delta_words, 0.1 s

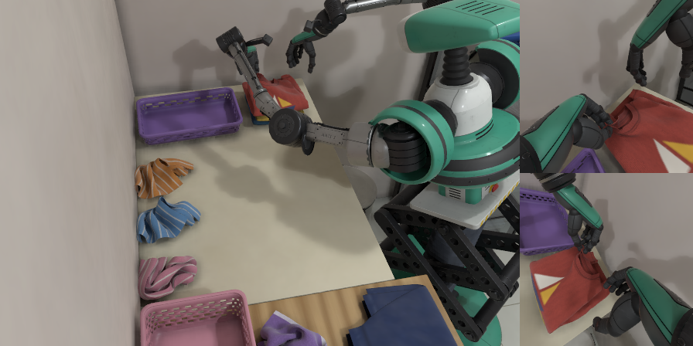R 133 871 1397, 1 99 -17, -75 12 66, 57, tips 15 11 124, 21 83 125, 4 83 125, -13 83 122, -28 85 109. L -17 893 1382, 20 98 1, -12 4 -99, 0, tips 14 -44 122, 21 -57 126, 4 -55 125, -13 -49 122, -28 -51 109. Base. Camera 1772, 0 69 72, 100 0 0

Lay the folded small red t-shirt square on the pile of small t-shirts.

R left 15 down 1 away 6 tipnear 4 cw 7 tipright 3 open 3t500499500i500501500m500502500r500503500l500501500 L right 0 tipaway 0t503485494i500514495m500506498r500500500l500500500 B500500500
